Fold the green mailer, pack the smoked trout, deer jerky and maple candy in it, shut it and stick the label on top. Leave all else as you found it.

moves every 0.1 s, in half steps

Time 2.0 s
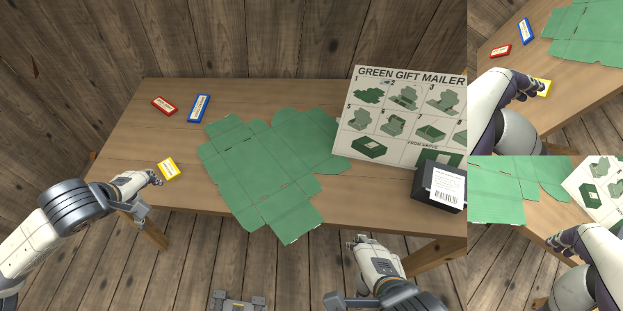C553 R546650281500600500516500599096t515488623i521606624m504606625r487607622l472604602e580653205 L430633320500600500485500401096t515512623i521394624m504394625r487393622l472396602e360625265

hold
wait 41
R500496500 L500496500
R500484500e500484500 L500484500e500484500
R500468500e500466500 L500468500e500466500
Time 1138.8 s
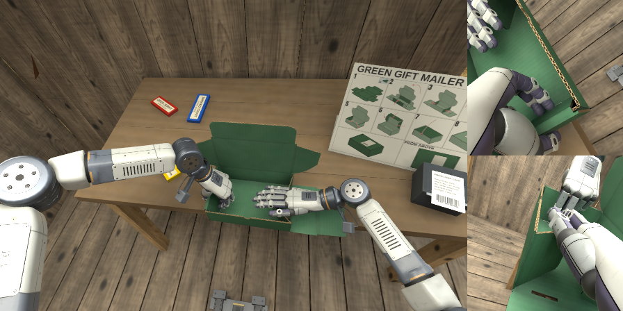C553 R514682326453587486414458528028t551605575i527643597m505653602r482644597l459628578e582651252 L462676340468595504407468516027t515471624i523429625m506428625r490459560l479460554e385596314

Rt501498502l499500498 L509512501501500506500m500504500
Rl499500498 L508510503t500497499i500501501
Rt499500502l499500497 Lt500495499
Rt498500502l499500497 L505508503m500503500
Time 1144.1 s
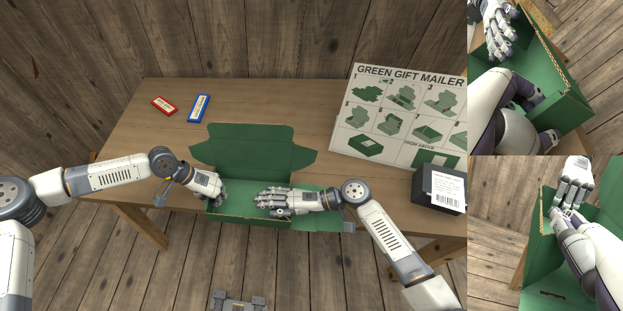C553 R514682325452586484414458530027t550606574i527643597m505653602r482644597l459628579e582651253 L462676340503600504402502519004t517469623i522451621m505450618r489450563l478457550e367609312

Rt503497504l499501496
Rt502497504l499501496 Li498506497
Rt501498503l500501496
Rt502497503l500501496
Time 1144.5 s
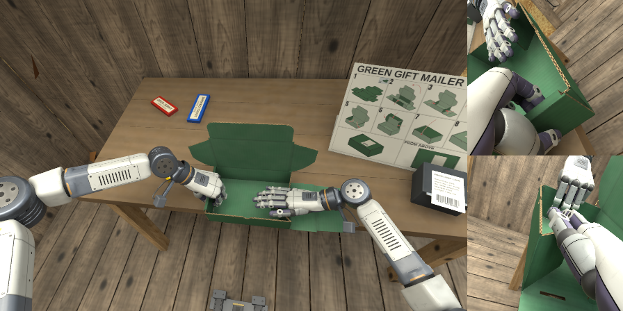C553 R514682325452586484414458530028t551605575i527643597m505653602r482644597l459628579e582651253 L462676340503600504402502519004t517469623i521450620m505450618r489450563l478457549e367609312

Rl500501496
Rt502497503l500501496 Lt503463483r500503499
Rt501498503l499501496 L491560506488494493500t501484495i500502499m500501500r500502499l500500501
Rt500498503l499501496 L494552506490496494500t500501500i500499500m500499500r500500499
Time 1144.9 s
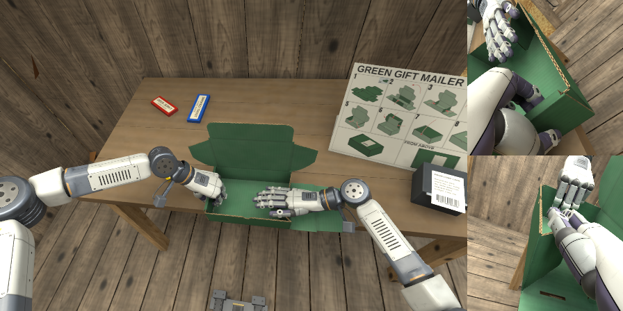C553 R514682325452586484414458530028t551605574i527643597m505653602r482644597l459628578e582651253 L462676340503600504402502519004t517469623i521450620m505450618r488450563l478457549e367609312

Rt500499503l499501496 L495544504492496495500t500501500i500499500l500500501
Rt499499503l499501496 L496534502492496495500m500499500
R502524508t499499503l499501496 L494530501490498496500l500500502
R503524514t500498503l500501496 Lt498498500i503488505m501489507r501505501l501503506
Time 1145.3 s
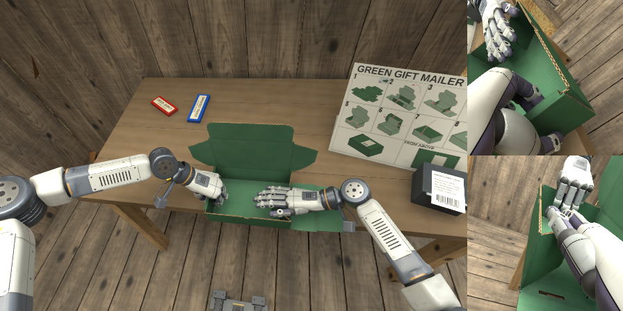C553 R514682326452586484414458529028t553605574i527643597m505653602r482644597l459628578e582651253 L462677340504600505402503519009t517473624i521449620m505449618r489450563l477456548e367609312

R504524519l500501496 Lt498493500i502489505m501490507r501509503l502505512
R503524521l499501497 Lt499486498i501495502m501496503r501507501l502504510
R504524517l498501497 L492532502t498495500i501497500m501496501r501507502l501503507
R503524511t500498502l498501497 Lt498493499i501498500r501505502l500501508
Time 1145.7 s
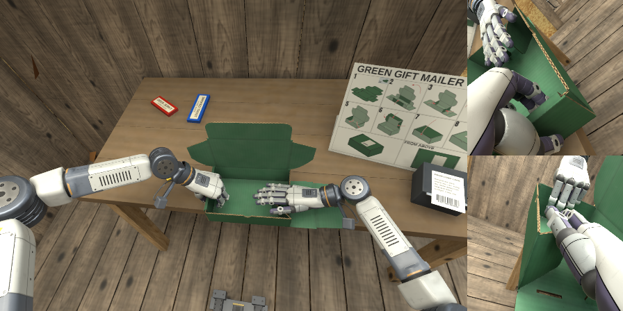C553 R515682328452586485414458529029t554604575i527643597m505653602r482644597l459628578e581652255 L462676340504600504402503519020t516475625i523440625m506440624r490457565l479460554e367609312

Rl499501496 Lt498491499r501504502l500501507
Rt500498502l499501496 Lt498489499m500499501r501504502l500500507
Rt499499503l499501496 Lt499488498
Rt500499503l499501497 L491522506493496496500t500490498i500503500m500504500l500500501
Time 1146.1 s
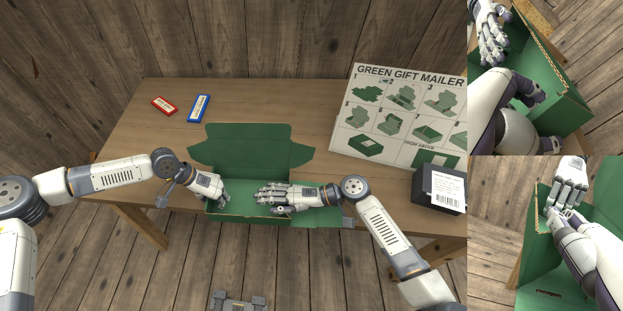C553 R515682328452587485414458529029t553604574i527643597m505653602r482644597l459628578e581652255 L462677339502600503402502519023t515476626i524438625m506437625r490457564l479461561e367610312

Rt499499503l499501497 L489514507492486497500t500493499m500505500r500503502l500500499
Rt497500502l499501497 L486502508492476502500t500494499i500504501m500505500e488478493
Rt498499502l499501496 L486494508494480510500i500504500m500505500e499466494
Rt499499502l499501496 L489488507497488517500i500505500m500505500e517460499
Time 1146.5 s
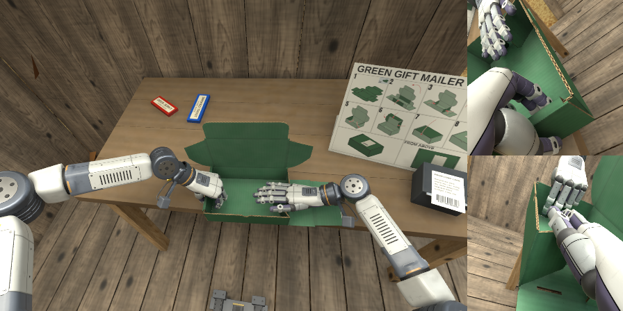C553 R515682329452586484414458529028t552605574i527643597m505653602r482644597l459628579e581652255 L461677339498600501401498511019t513476626i524441626m506442625r490457565l478460561e368605312

Rt499498503l499501496 L493490507500494523500i500506500m500505500e531460503
Rt498499503l499501496 L496494507501496524500t501496499i500505500m500505500e540460504
Rl499501496 L499502506501498522500t501493498i499502499m500502499l500500499
Rl499501497 L500504504500500519500t502480494i498506496m499508495r500501498l500500498
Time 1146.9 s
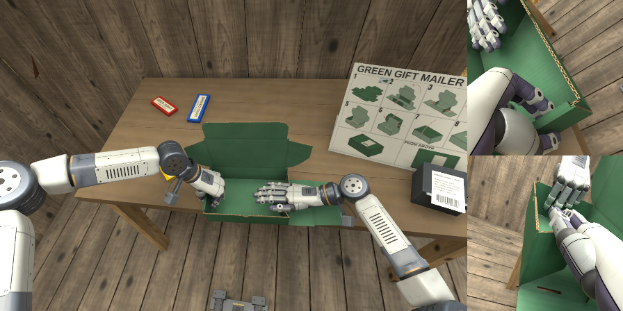C553 R515682329452586484414458529027t550606574i527643597m505653602r482644597l459628578e580652255 L459675340479598501403479508008t515470624i524447626m507447626r490459566l478461560e376597312

Rl499501497 L500504504501500513500t504466486i496514493m498516490r500500497l501500497
Rl500501497 Lt506458478i495520489m497521486r500500497
Rt500498503l500501496 Lm498522486r500500497l501499497
Rl500501496 Lt506459477i496520489m497523485r500500497
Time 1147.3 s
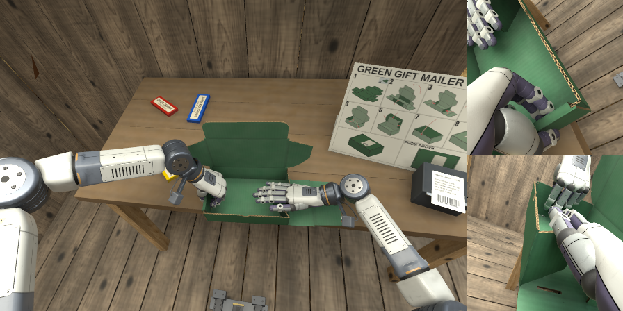C553 R515682329452586484414458529027t550606574i527643597m505653602r482644597l459628579e580652255 L459675340474597501404474508004t515467624i523448624m507447625r490459564l479461557e379595313

Rl499501496 Li495520490l500500498
R502516501l499501496 Lr500500497l500500498
R502500501l499501496
R502482501497500501500l499501496 Lr500500497l500499498
R499466502t500499502l499501496
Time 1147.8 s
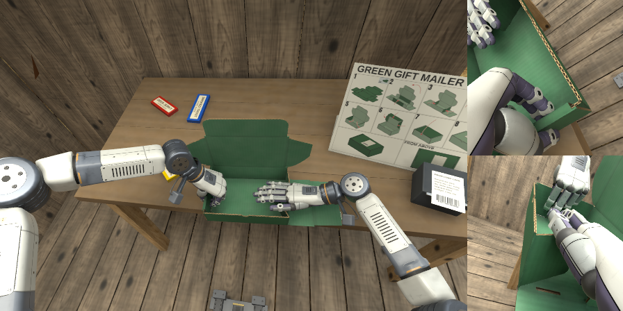C553 R515681329452586483414458530029t549604576i527643597m505653602r482644597l459628579e581651255 L459675340474597501404474508004t515467624i523449624m507448625r490458561l479460554e379596313

R499464502t504499500l500499500
R500480500t505500498l501498503 Lt505458477i496518491m497521486r500499497l500499498
Rt505500498l501498503
Rl501499501
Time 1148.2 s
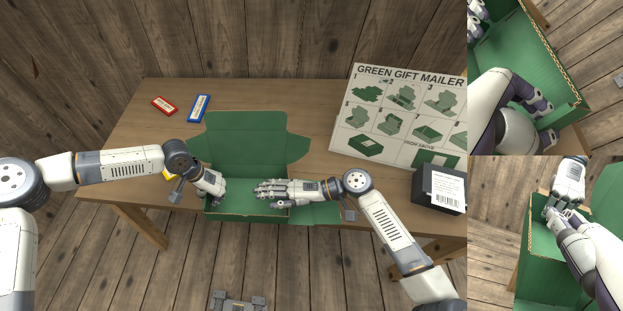C553 R515676329452586483414458530029t555604575i527643597m505653602r482644597l460624584e581650255 L459675340474597501404474508004t515467624i522449625m507448625r490457559l478458552e378595313

Rt501500499 Lr500500498
Rt501500499
Rt500500499l500501499
L500500500499500497500
